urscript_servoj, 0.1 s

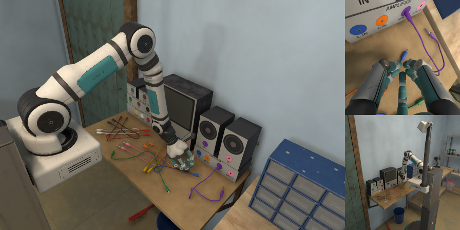R joints 7 56 113 75 -31 88, 554 -185 55, 24 -53 -81, -97 -16 -18, 15, tips 0 -16 147, 15 -5 147, 9 12 147, -9 13 147, -15 -5 147. Torso joints 894. Base. Camera -96 -623 853, 63 55 -55, 69 -72 7
servoj([0.1223, 0.9688, 1.9653, 1.3101, -0.5352, 1.5445])
rq_move(231)
set_thumb([0.000, -0.016, 0.147])
set_index([0.015, -0.005, 0.147])
set_middle([0.009, 0.012, 0.147])
set_ring([-0.009, 0.013, 0.147])
set_little([-0.015, -0.005, 0.147])
set_torso([0.894])
set_base([0.000, 0.000, 0.0000])

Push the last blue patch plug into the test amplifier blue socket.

servoj([0.1322, 0.9704, 1.9579, 1.3084, -0.5315, 1.5346])
set_middle([0.009, 0.013, 0.147])
